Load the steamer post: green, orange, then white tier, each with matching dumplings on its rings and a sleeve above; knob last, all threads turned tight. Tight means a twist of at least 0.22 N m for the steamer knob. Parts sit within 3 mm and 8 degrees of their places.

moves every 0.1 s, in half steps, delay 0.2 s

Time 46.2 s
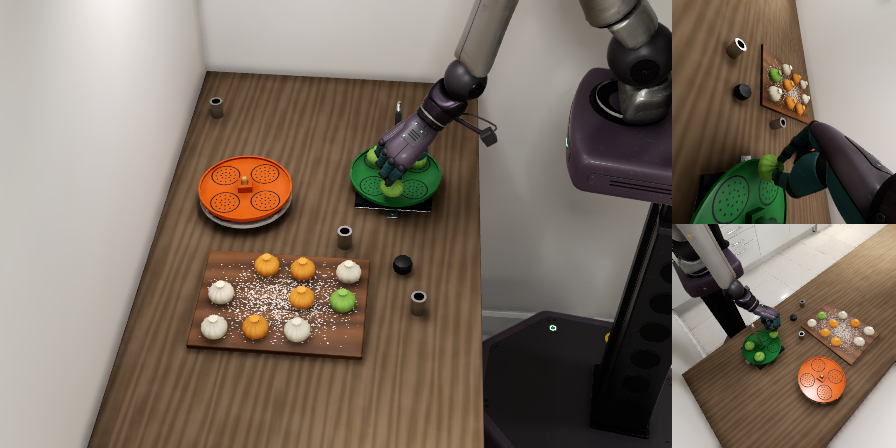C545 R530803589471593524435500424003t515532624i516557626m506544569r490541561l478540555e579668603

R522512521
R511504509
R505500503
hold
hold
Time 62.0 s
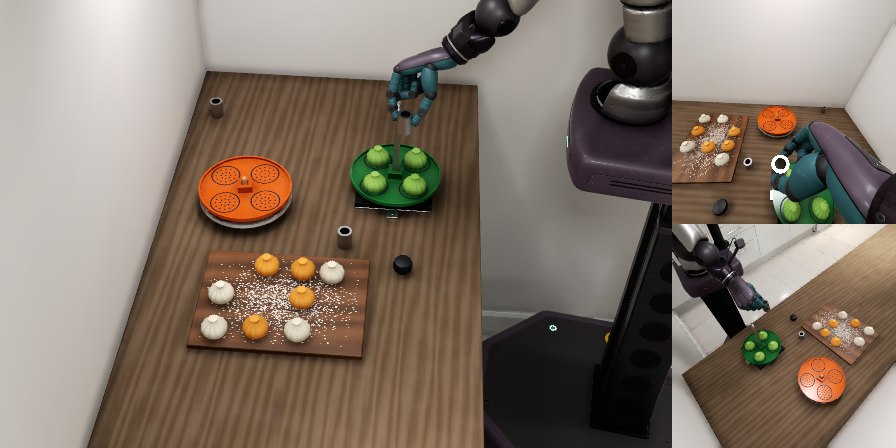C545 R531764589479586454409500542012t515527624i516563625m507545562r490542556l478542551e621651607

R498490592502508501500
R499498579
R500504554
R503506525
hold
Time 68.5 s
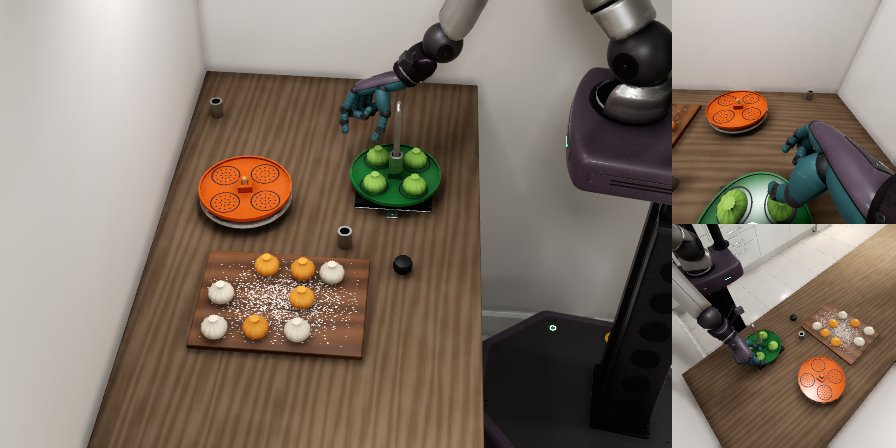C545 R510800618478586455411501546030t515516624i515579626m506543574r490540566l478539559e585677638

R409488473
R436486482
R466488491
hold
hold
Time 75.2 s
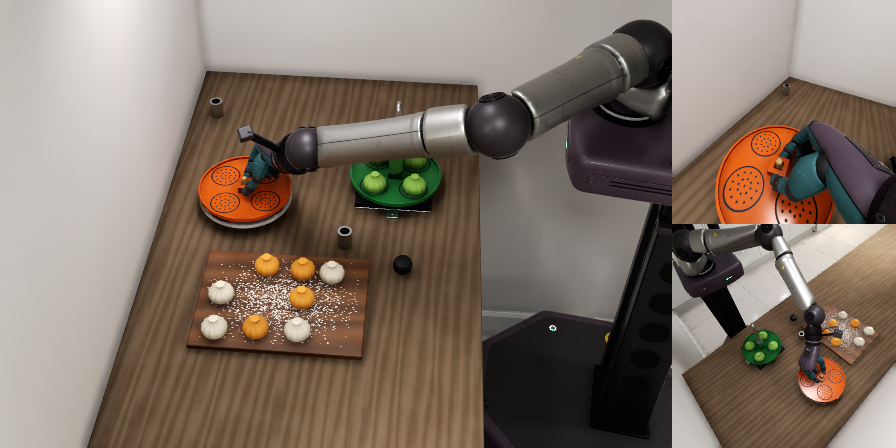C545 R458811594450587497494500600012t515526624i515564626m506544573r490540564l479539558e564732541

R501468503m500500497r500500497l500500498
R502444504t501511497m500500497r500500497l500500498
R506430501t502514497i502488497m500500497l500501498
R516432500t502516496i502486496m500500497r500501498l500501498
R528444501t502517496i503483495m500500497r500501498l500501498
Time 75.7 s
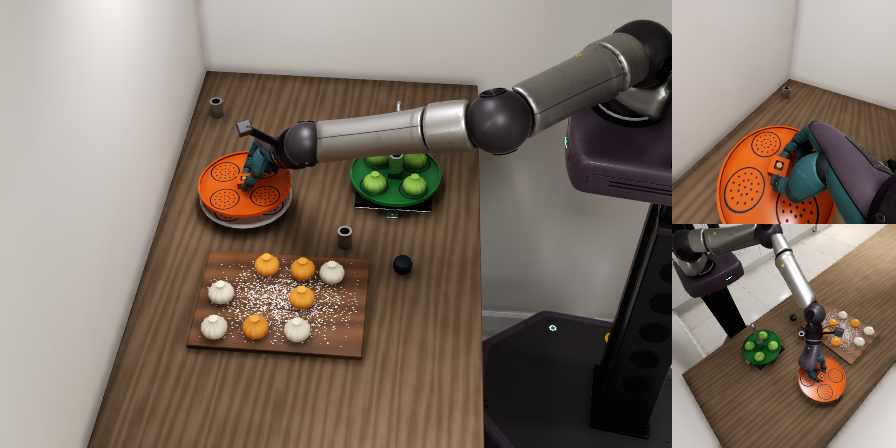C545 R458806595450587497495501600013t515526624i515564625m507544568r490540560l479539554e564729541

R554444500500502500500t502518495i503481493m500500497l500501498
R576434502500504500500t502520494i503479492m500501498r500501499
R594422503500506500500l500501499
R602418506500508500500r500501499
R602416509500508500500r499501499
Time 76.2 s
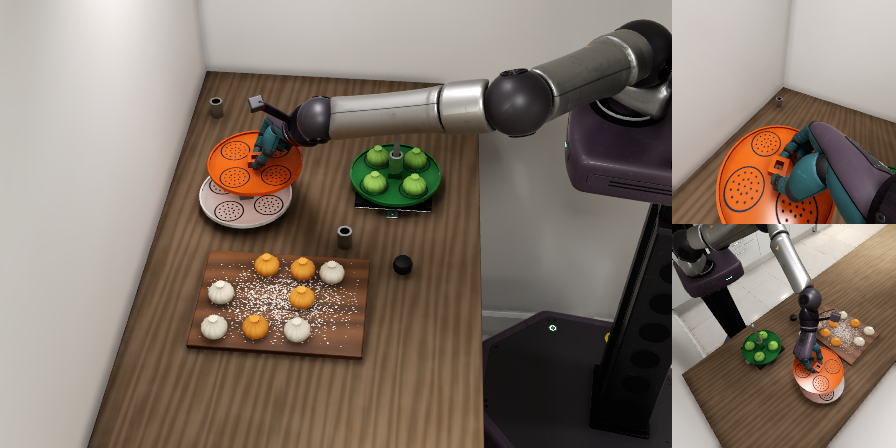C545 R466793595450587497495501600012t515527624i515564625m507544563r490541557l478541551e571716536

R600412512500508500500
R602414518500506500500
R604416521501506498500
R609428529501508498500
R614442532500508500500
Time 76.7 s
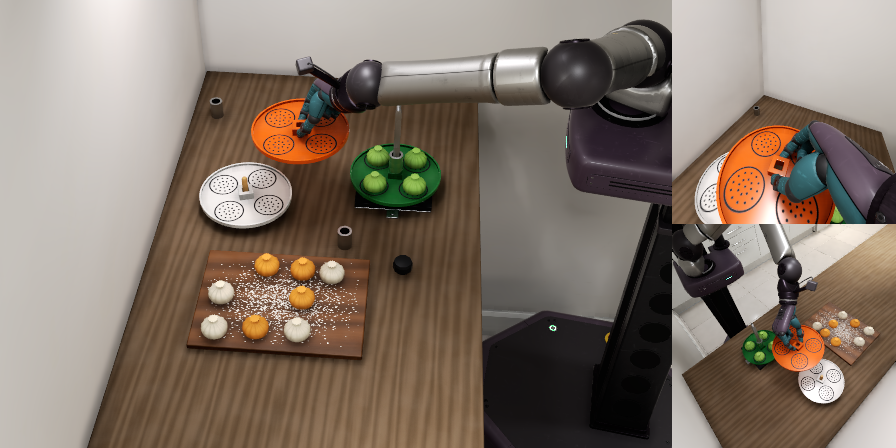C545 R488774596450587500501501600012t515527624i515564625m507545563r490542556l478542551e589698530

R621464536500508500500
R624484536500506500500
R621502532500506500500
R614512528500506500500
R589516519
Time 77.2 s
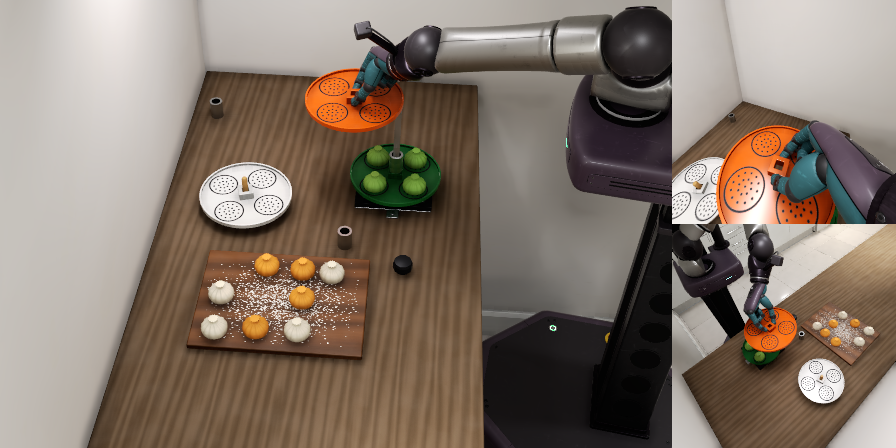C545 R513763603450587502506501600012t515527624i515564625m507545563r490542556l478542551e607685529

R562516514
R531510507
R514504504501502498500
hold
hold
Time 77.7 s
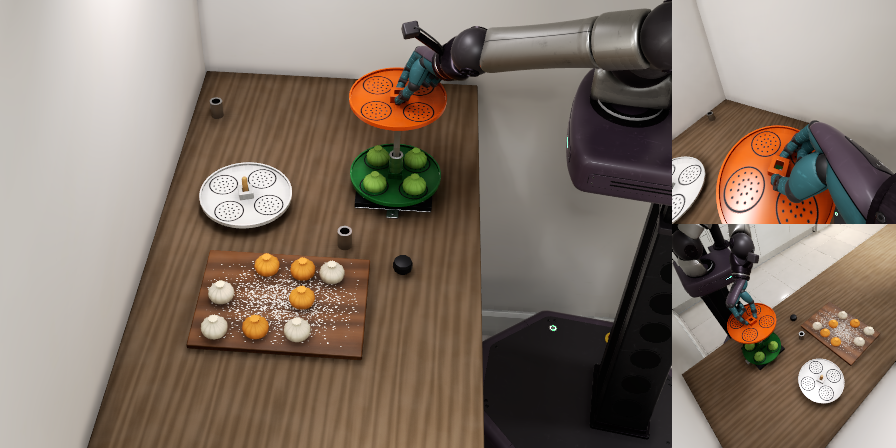C545 R531766607450587504508501600012t515527624i515564625m507545563r490542556l478542551e618683528

hold
hold
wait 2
Rt503521494r500501500
R502500501
hold
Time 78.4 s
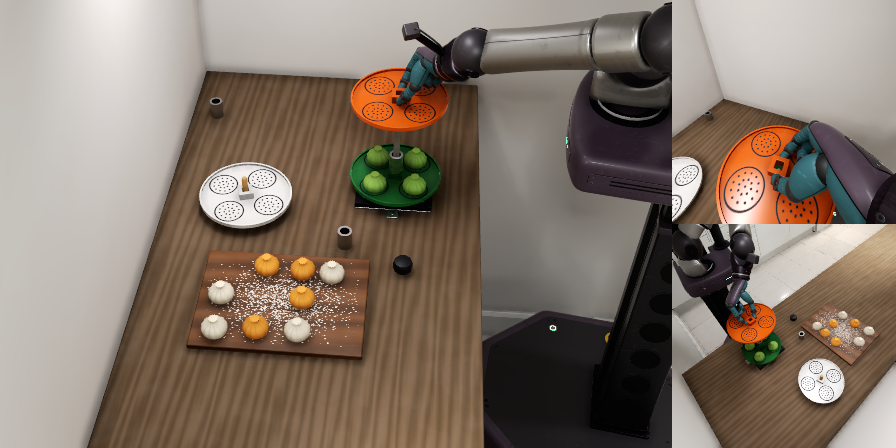C545 R531767607451587505509500600012t515527624i515564625m507545563r490542556l478542551e618683527

hold
R502498504
hold
R502500504499500502500
R504502505500500504500
R504506505499500506500
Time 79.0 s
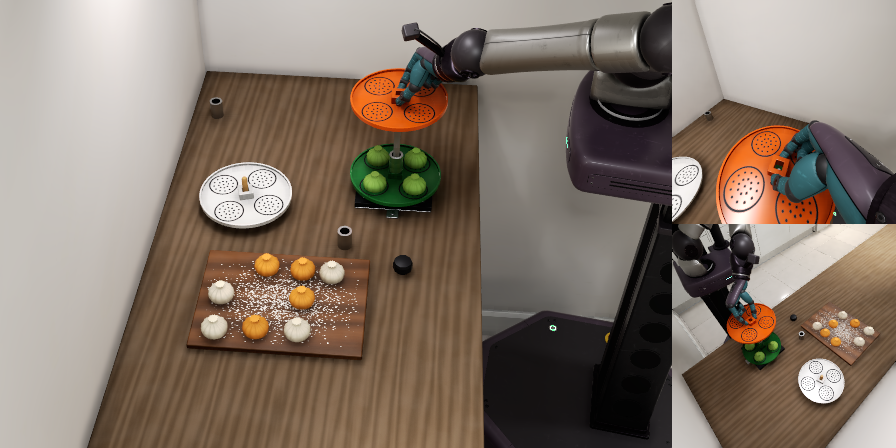C545 R531767607451587505509500600012t515527624i515564625m507545563r490543556l478542551e618684528

R504508505
R504510505
R503512502
R503512502
R503512502
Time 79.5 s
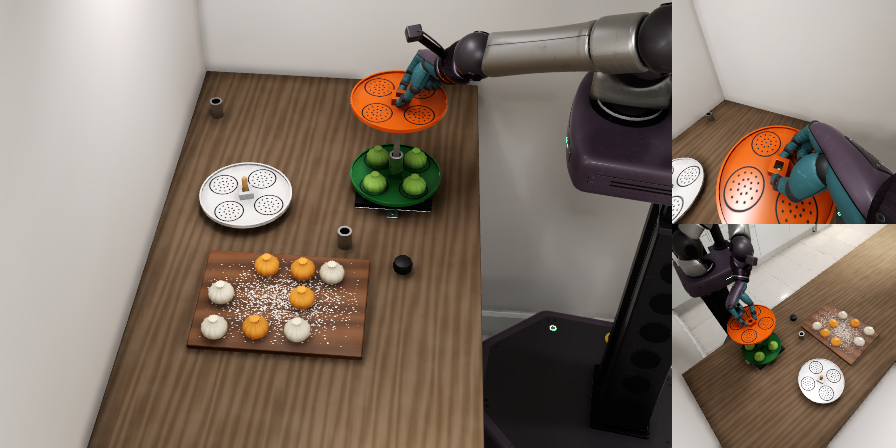C545 R531768608448586504509501600012t515527624i515564625m507545563r490543556l478542551e617684528

R503510502
R502510501
R502510501
R502510501
R503508502
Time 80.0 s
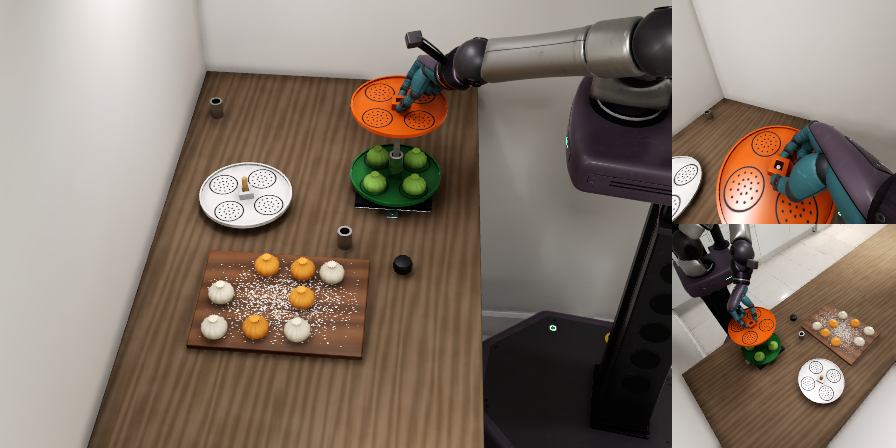C545 R531772608448586504509501600012t515527624i515564625m507545563r490543556l478542551e615685527

hold
hold
hold
R502504501
R501512503
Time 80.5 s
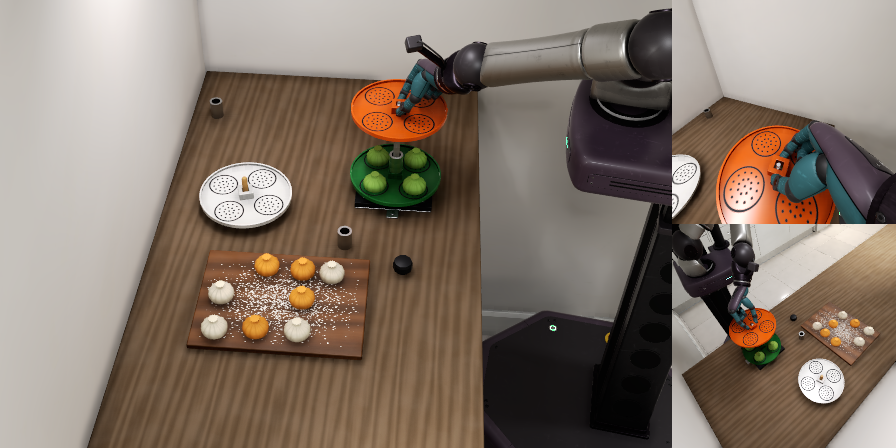C545 R531773608448586504509501600012t515527624i515564625m507545563r490543556l478542551e614686527

R501528503
R502540504
R503556502
R503566502
R503572502t502522493i503481493
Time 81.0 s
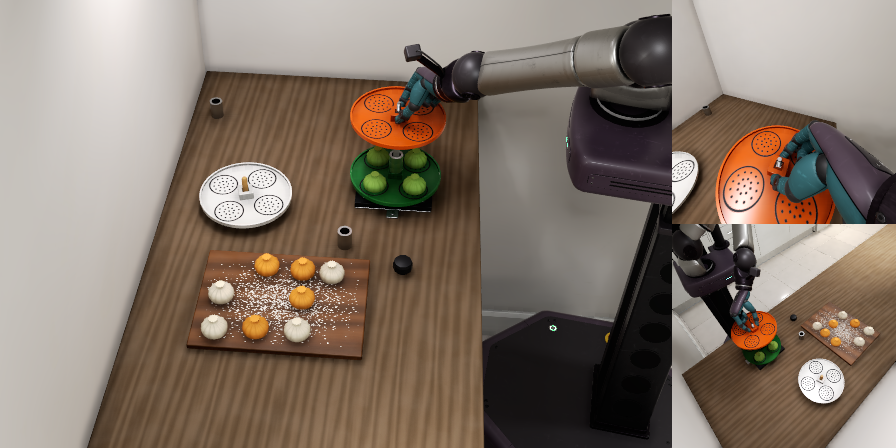C545 R531779608448586504509501600013t515526624i515563625m507545563r490543556l478542551e611688526

R503572502
R503564502
R503556502
R503540502
R503526502
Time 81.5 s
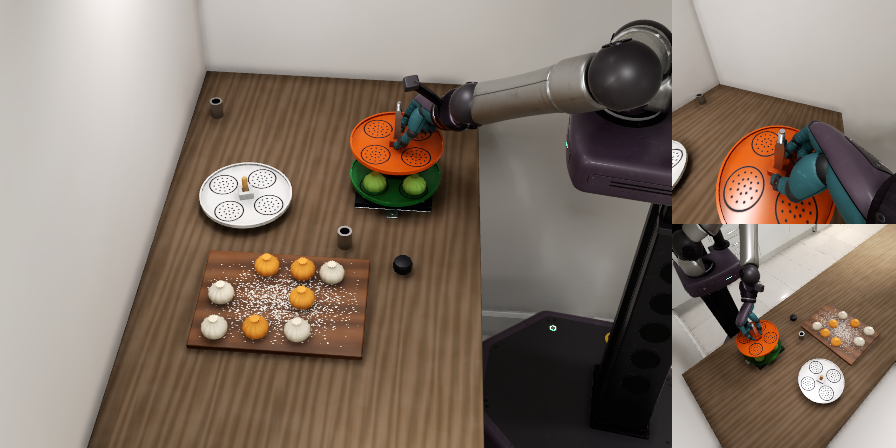C545 R531795608448585504509501600012t515526624i515563625m507545563r490543556l478542551e602696524

R502512501
hold
hold
hold
R503498502t502516495i503485495
Rt501505499i501495499
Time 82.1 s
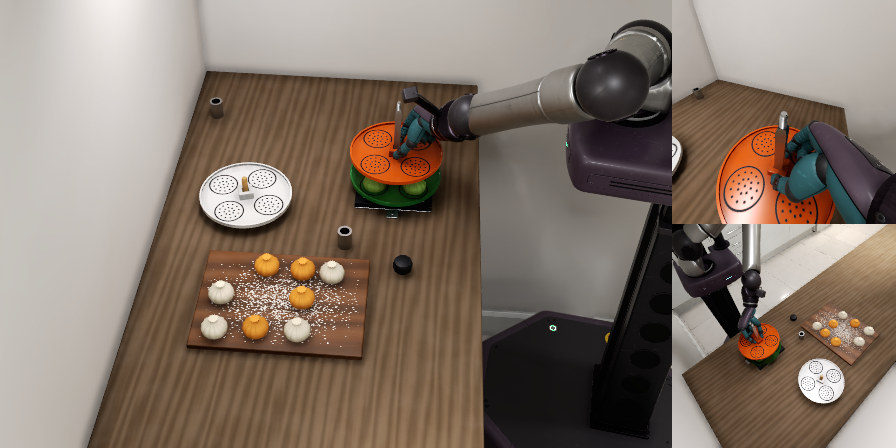C545 R531800608448586504509501600012t515527624i515564625m507545563r490543556l478542551e598700524

Rt500499500i500501500
Rt500497500i500503500
Rt500496500i500505500
Rt500495500i500507500m500499505r500499502l501498504
Rt500498500i500505500m500498507r500498506l500499503
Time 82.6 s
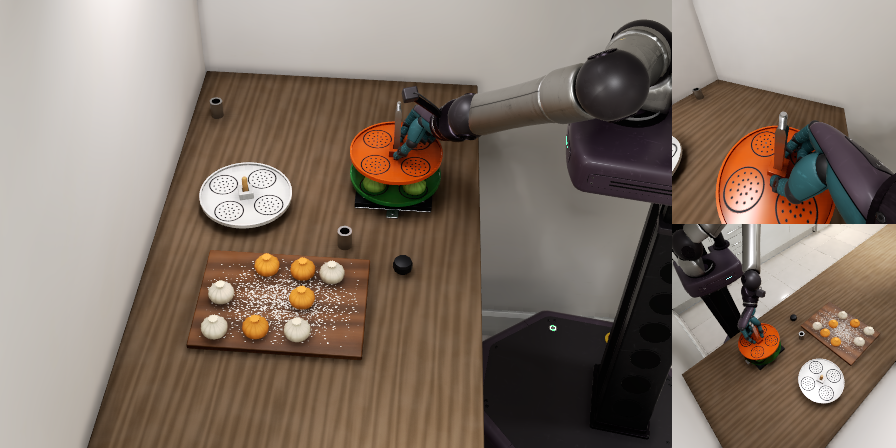C545 R531800608448586504509501600017t515524624i515566625m507545563r490543556l478542551e598700524

Rm500499507r500499504l501498505
Rt500501500m499500506l500500503
R506492501r500500502l500500503
R514484497500498500500m500500503l500500502
R530478485499490497500r500500502
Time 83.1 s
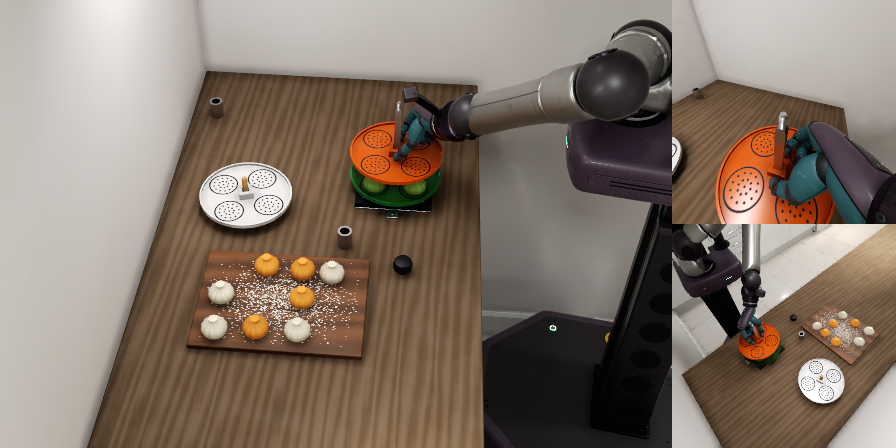C545 R531799608448586504509501600021t515521624i515572625m506543572r490541561l478540556e598700524

R544476466499482497500r500500502l501500501
R552474442500472496500r500500502l501500501
R550472418501464494500r500500502
R533474403500462493500l500500501
R510480396500460493500r500499501l500499501
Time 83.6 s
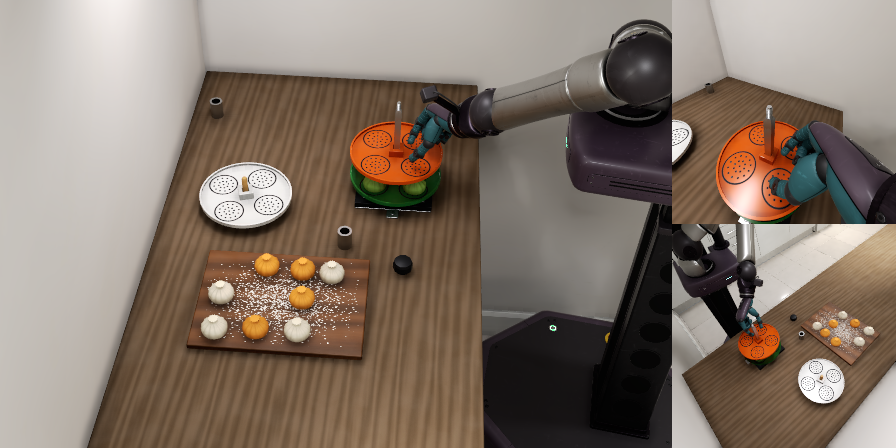C545 R539795600450587498497501600021t515522624i515572625m506543574r490541564l479540559e607693524

R480486394501460494500r500499501
R455492390502458492500
R435498395502456492500
R422502401502456492500
R413506409503456495500
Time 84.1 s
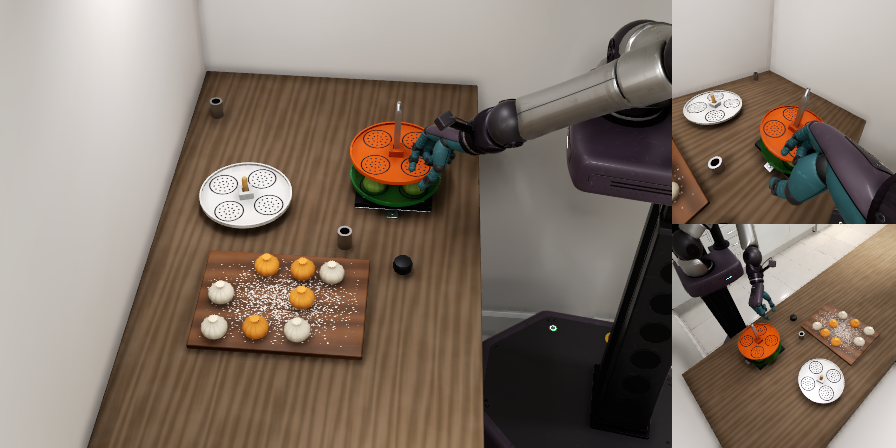C545 R537791576458590485466500594021t515522624i515572625m506543574r490540566l478539560e626687523

R407508415503456495500
R403510417503456495500
R401512421504458493500
R400514422506458494500
R399516424505456496500
